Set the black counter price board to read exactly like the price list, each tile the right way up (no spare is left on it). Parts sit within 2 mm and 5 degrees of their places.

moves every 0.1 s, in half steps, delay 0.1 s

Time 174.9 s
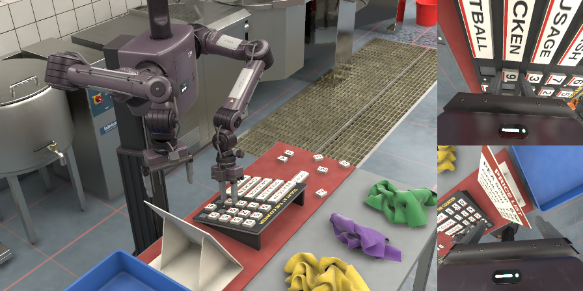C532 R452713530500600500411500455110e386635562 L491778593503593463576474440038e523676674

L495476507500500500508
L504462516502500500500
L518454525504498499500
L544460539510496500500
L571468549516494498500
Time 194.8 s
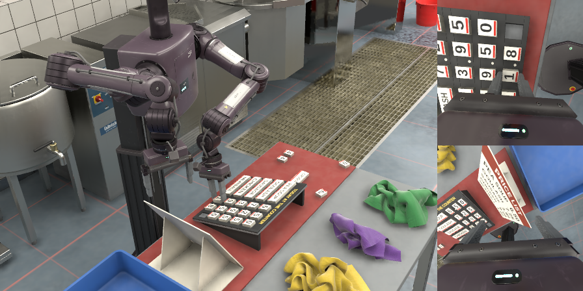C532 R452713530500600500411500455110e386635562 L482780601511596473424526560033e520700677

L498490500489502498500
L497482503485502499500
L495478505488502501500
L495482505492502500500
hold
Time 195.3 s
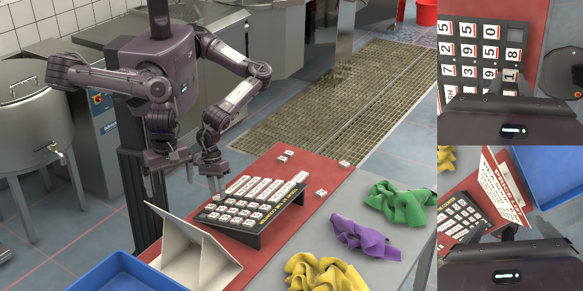C532 R452713530500600500411500455110e386635562 L482777601511593464425531559033e523699681

L498498502498500500500
hold
hold
L498498502
hold
L502506500
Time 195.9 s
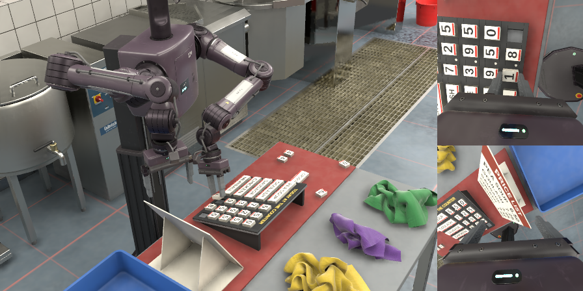C532 R452713530500600500411500455110e386635562 L482777601511592463425532558033e524699682

L505514497
L503516497
L502512502
L500508510502500500500
L500506518506498501500
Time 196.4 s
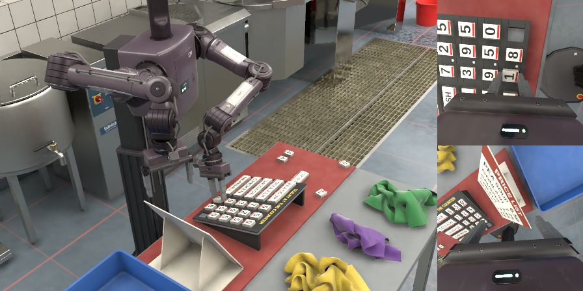C532 R452713530500600500411500455110e386635562 L483780600511592463425532558033e523700682

L501510512515496501500
L502508498516496500500
L500504498512498499500
hold
L500502500
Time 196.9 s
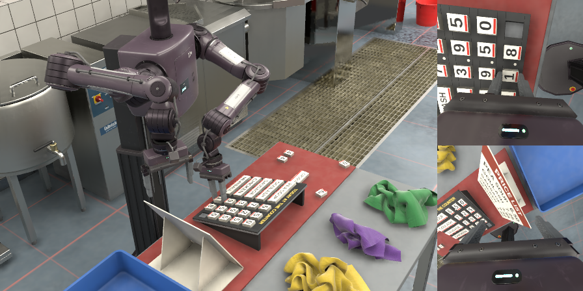C532 R452713530500600500411500455110e386635562 L483781602511596473424526560033e520700678

hold
L500498502500500500500
hold
hold
hold
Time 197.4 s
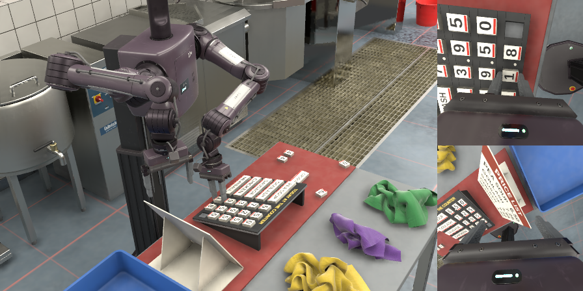C532 R452713530500600500411500455110e386635562 L483781602511596474424526560033e520700677

L498500502500500500510
L498500502500500500505
hold
hold
hold
hold
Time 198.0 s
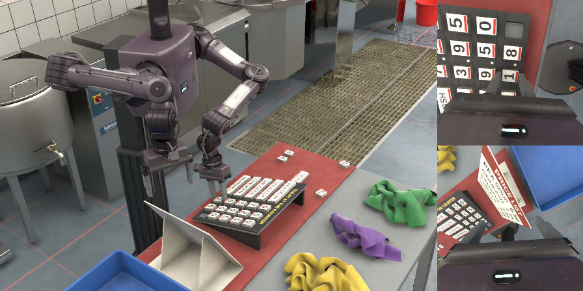C532 R452713530500600500411500455110e386635562 L483781601511596474424525560038e520700677

hold
L498490502
L497482505
L499466513
L506448525e521454503
L528442543505500503500e539420516
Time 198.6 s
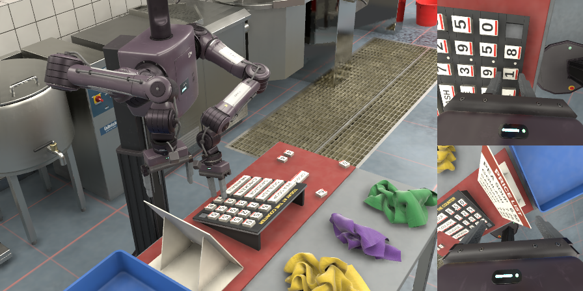C532 R452713530500600500411500455110e386635562 L483777603511596474424526560038e521699678

L551444562509500504540e547402534
L570450574511500504540e549396554
L580458580512498506540e542400566
L582462582512498506540e534420578
L584466581512500506540
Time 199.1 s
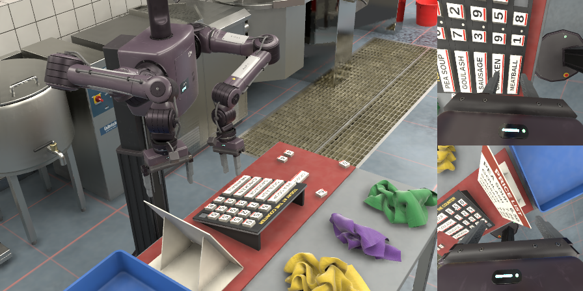C532 R452713530500600500411500455110e386635562 L497763619508598480423519561053e532673690

L586470579512500506540
L588470578512500506532
L588472578513500503500e504450573
L585472577513498503500e495442561
L577470568511498504500
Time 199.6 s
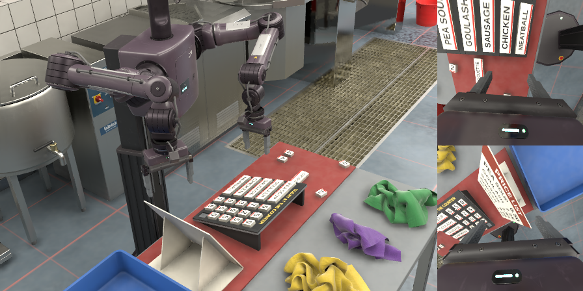C532 R452713530500600500411500455110e386635562 L521755641504600491422508562078e537662714

L567472561509500504500e492464545
L555474551507500503500e488460529
L541474538504498501500
L526478525504498501500
L513482513
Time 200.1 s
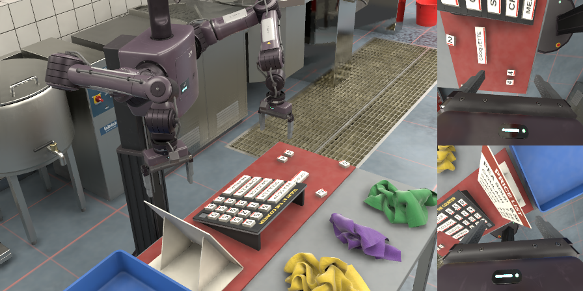C532 R452713530500600500411500455110e386635562 L538747656500600499421501562110e535652727

L504490507
L499496504
L498498502
hold
hold
B500500493
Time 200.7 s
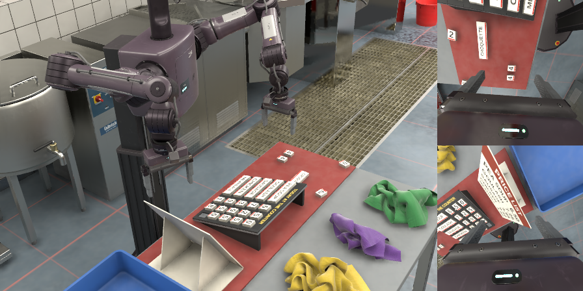C532 R452713530500600500411500455110e386635562 L540745658500600500421500561110e534650728

B500500479
B500500463
B500500449
B500500439
B500500434
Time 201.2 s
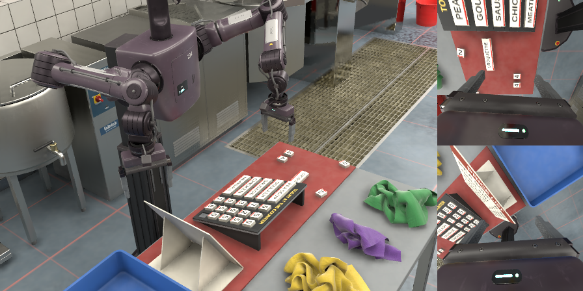C532 R434713528500600500406500467110e375635567 L537745643500600500429500571110e539650716

B500500435
B500500441
B500500451
B500500464
B500500480
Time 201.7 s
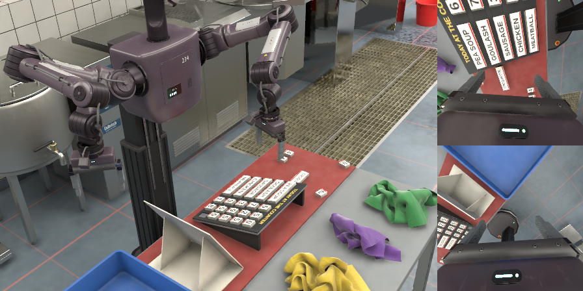C532 R402713530500600500401500488110e352635582 L528745620500600500447500585110e546650689

hold
hold
hold
hold
hold
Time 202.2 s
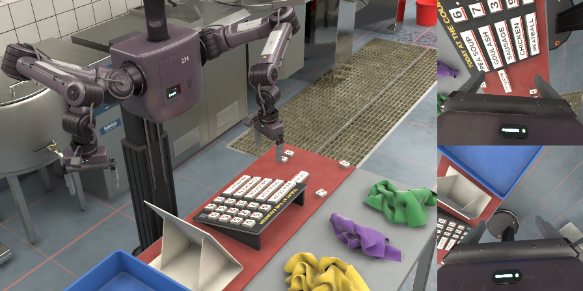C532 R399713531500600500400500490110e349635585 L527745618500600500449500586110e547650685

L506494507500500500460
L517490511500500500460
L539494520498498502460
L561504531497496503460
L581518541497496503460
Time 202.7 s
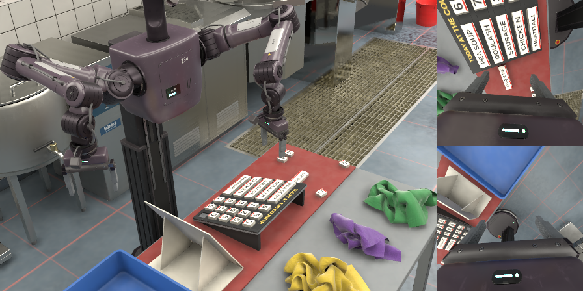C532 R399713530500600500400500490110e349635585 L533744621499600499448500585083e548650689

L595528546497496505470
L601534549497496505500e509518547
L603538548497496503500e507518539
L603540548497496503500e507524529
L602544551497496505500
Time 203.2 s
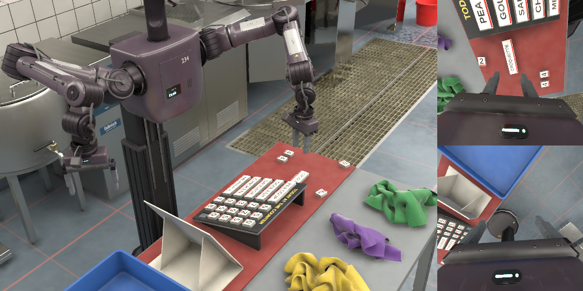C532 R399713531500600500400500490110e349635585 L560753633495600496445500583046e551655703

L602544551497496503500e507540515
L601546549497496503500
L599550547497496503500e506544490
L594552544497496503500e505544478
L583550540498496502500e504540464
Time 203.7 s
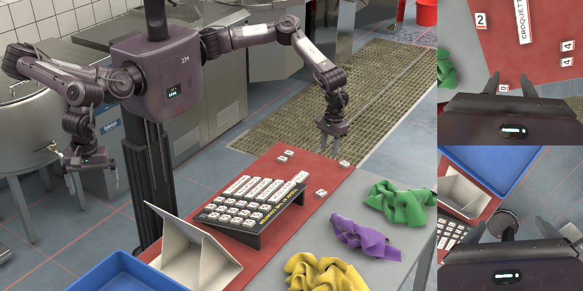C532 R399713531500600500400500490110e349635585 L588766647491599493442500581046e552666707

L572544535498498502500e500542455
L553540525498498500500e499544459
L535538517e496540466
L516530509e496532474
L503520505
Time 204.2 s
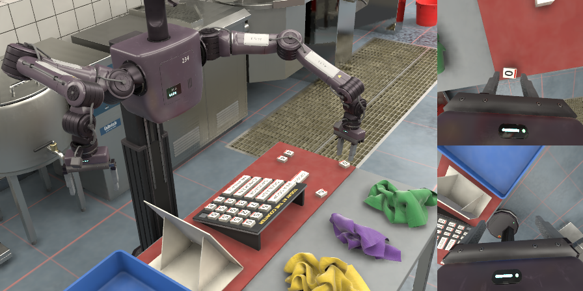C532 R399713531500600500400500490110e349635585 L604779654489599492440500580046e553677698

hold
L498500500
hold
hold
hold
hold
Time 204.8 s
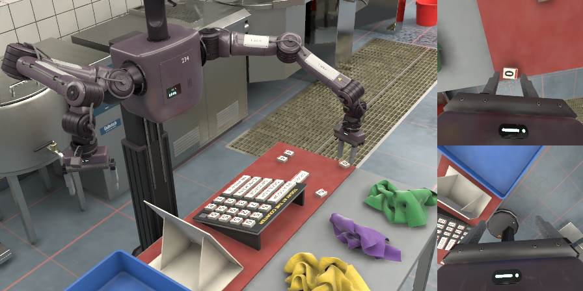C532 R399713531500600500400500490110e349635585 L604780654489599492440500580046e553679697

hold
L496498501
hold
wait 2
L496510501
L494520501500502502500
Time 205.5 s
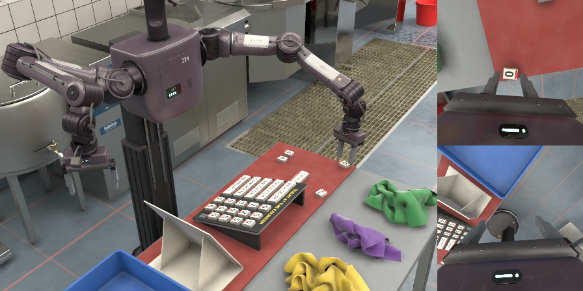C532 R399713531500600500400500490110e349635585 L604781654490599492440500580046e553679697

L494522501
L496518501498500500478
L496510501
hold
hold
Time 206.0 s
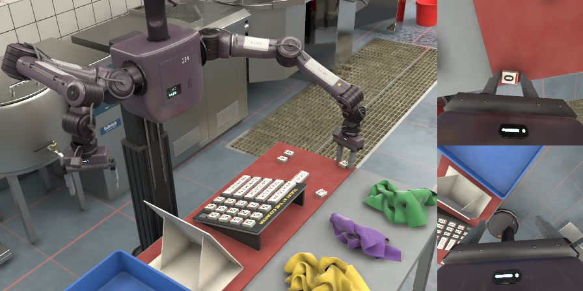C532 R399713531500600500400500490110e349635585 L603785654488599491440500580046e552682695

hold
L498498502
L498496502
L498486502
L496474501
L489452498
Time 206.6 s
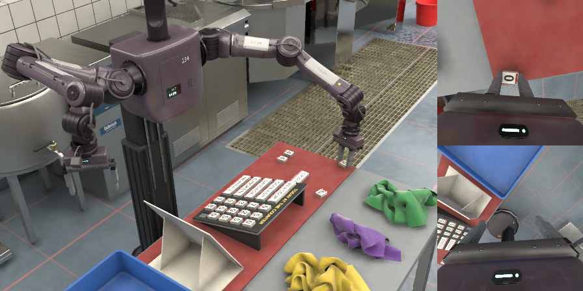C532 R399713531500600500400500490110e349635585 L603784654489599491441500580033e552681695

L478434493
L446432480498498498500
L414438464495496497500
L398452456495494495500e498472556
L390466449493494497500
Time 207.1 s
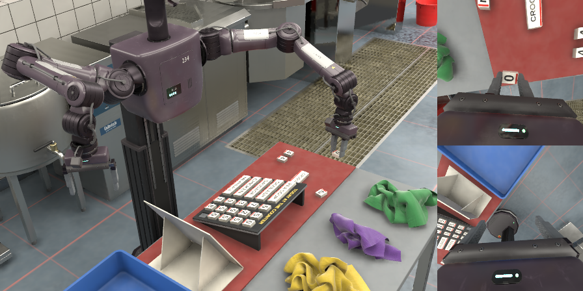C532 R399713531500600500400500490110e349635585 L592769649491599489439503579033e553672709

L385476446493494497500
L385482446493494497500
L386488448493494497500
L386492448493494497500e504498481
L386494448493494495500
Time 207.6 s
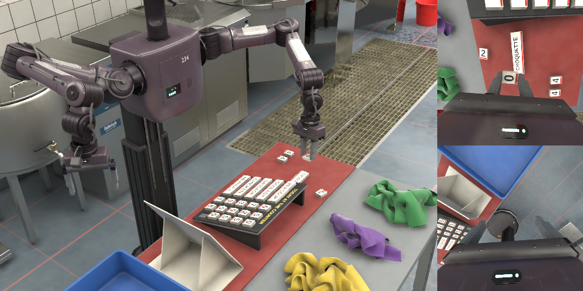C532 R399713531500600500400500490110e349635585 L561762633496598483435510575033e552671714

L386496448493494495500
L386500448493496497500
L387502446491496498500e500508426
L387502446491494498500e494506413
L386504448493494497500
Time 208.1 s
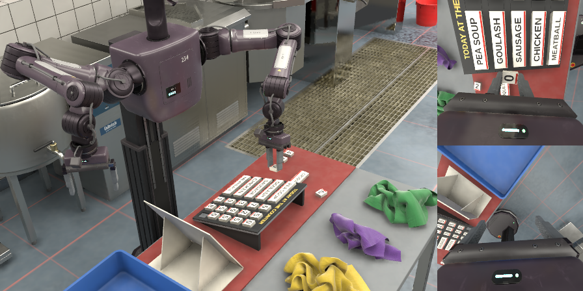C532 R399713531500600500400500490110e349635585 L530762617501597476431518571033e553672700

L386506450493494497500
L388508450491494496500
L388510448491494496500e458516389
L388512448493494497500e443514386
L390514449493494497500
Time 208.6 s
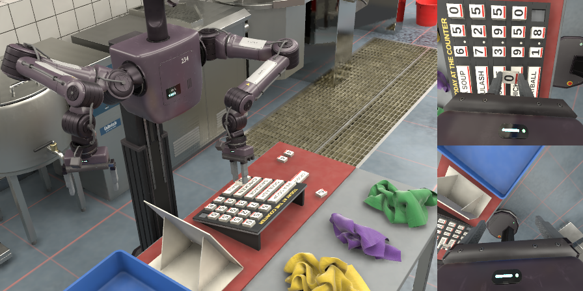C532 R399713531500600500400500490110e349635585 L499764601506595470428525565033e546676671

L392516449491494498500
L401518453491496496500
L415520460493496497500
L442526470496496499500
L468532479496498499500
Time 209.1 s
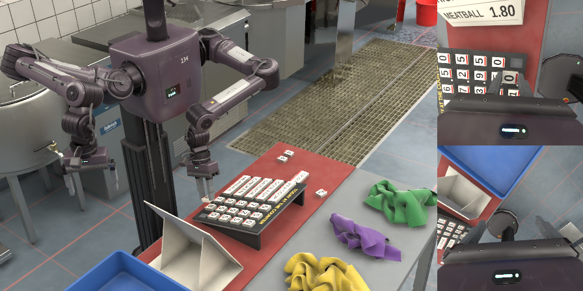C532 R399713530500600500400500490110e349635585 L471770587510593465426531559033e526683646

L488528491e481510488
L500518498
L502508502
hold
L500500502
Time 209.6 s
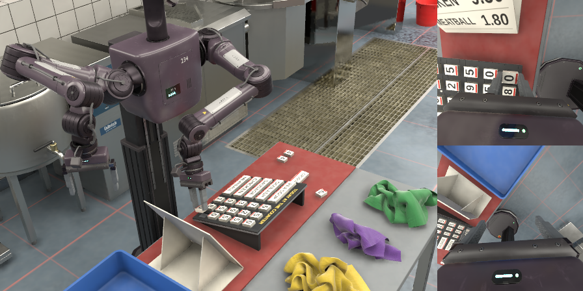C532 R399713531500600500400500490110e349635585 L467776583511592463425532558033e521686643

hold
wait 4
L503498503
hold
hold
hold
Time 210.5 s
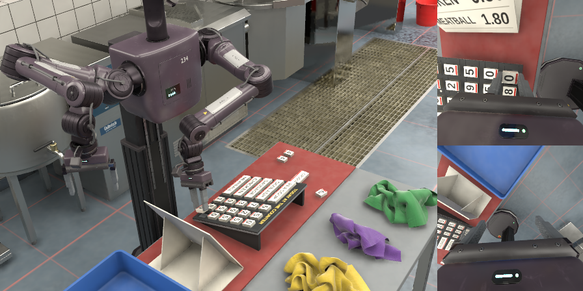C532 R399713531500600500400500490110e349635585 L467776583511592463425532558033e521687643

L500508502
L502516500
L502516498
L502510500
L501506506502500500500
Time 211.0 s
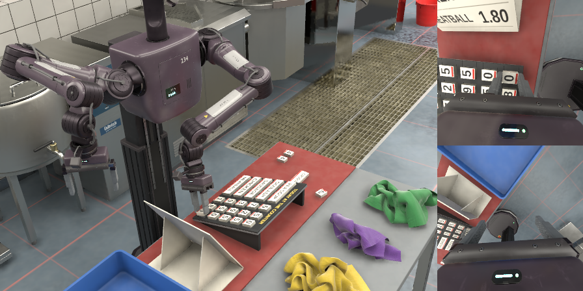C532 R399713530500600500400500490110e349635585 L468780583511592463425532558033e521688643

L502504510506500501500
L501506506512498499500
L502506500516496498500
L502504500512496499500
hold
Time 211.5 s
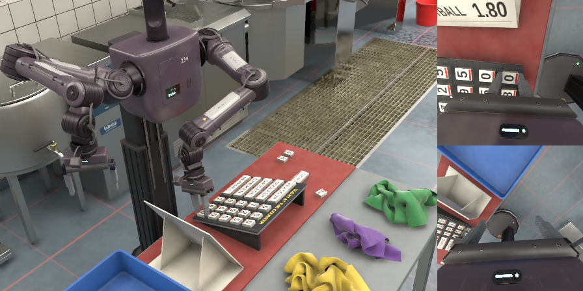C532 R399713530500600500400500490110e349635585 L468781583512595473424527560033e518689641

L500500502500500500500
hold
L500500502500500500510
L500500502500500500505
hold
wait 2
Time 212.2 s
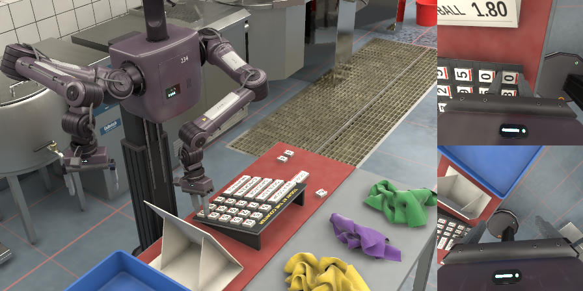C532 R399713531500600500400500490110e349635585 L468781583512596473424526560033e517689641

hold
L499496504
L497486505
L498476509
L512468524
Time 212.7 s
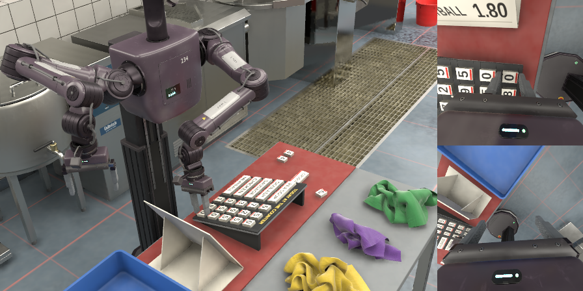C532 R399713530500600500400500490110e349635585 L468779583512596473424526560038e518689641

L532464542502500502500
L559464562505500503500e560454538
L578468579507500503500e574442553
L588470587507500503500e579458574
L592472588507498503540e580470590
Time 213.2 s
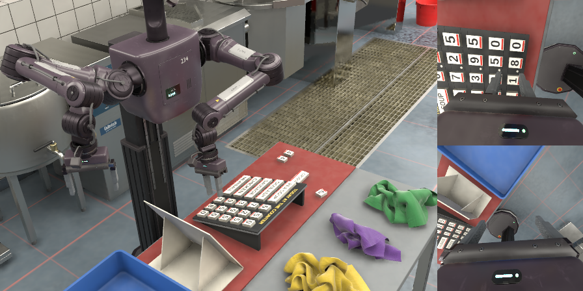C532 R399713531500600500400500490110e349635585 L482771598510597476424523561038e531679650

L596474587509498504540e575472602
L596474587509500504540e564472610
L595474585509500504540e552472619
L597474584509500504540
L599472582511500504540
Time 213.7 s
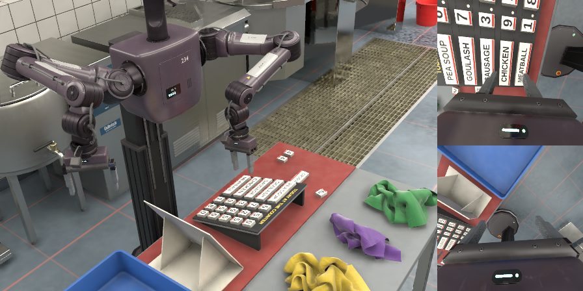C532 R399713531500600500400500490110e349635585 L508763622506598484423515561063e550671681

L598470580511498504540
L598468578511498504500
L597466574511500504500e494478598
L591464565511500504500e486458573
L580464555511498504500e484452549
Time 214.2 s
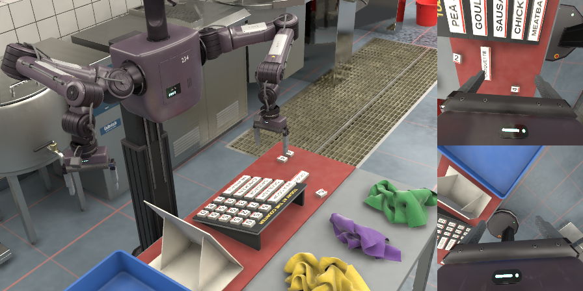C532 R399713531500600500400500490110e349635585 L535754644502600493422506562110e552666714

L563462541509498502500e488470529
L547464528506500501500e491474516
L528472516504500501500e493474504
L512478508e495480497
L503488503e498490492
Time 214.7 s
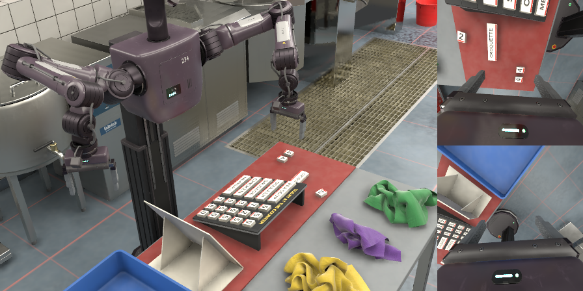C532 R399713531500600500400500490110e349635585 L548746652500600499421500562110e548657723

hold
hold
hold
hold
hold
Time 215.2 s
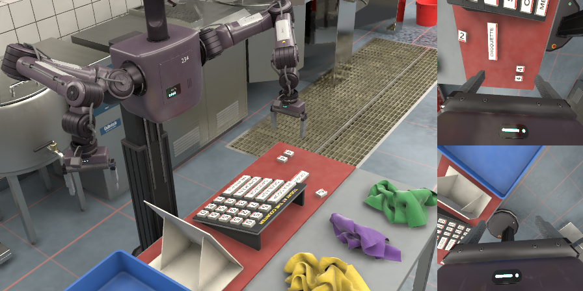C532 R399713531500600500400500490110e349635585 L548745652500600500421500562110e548655723

hold
hold
hold
hold
hold
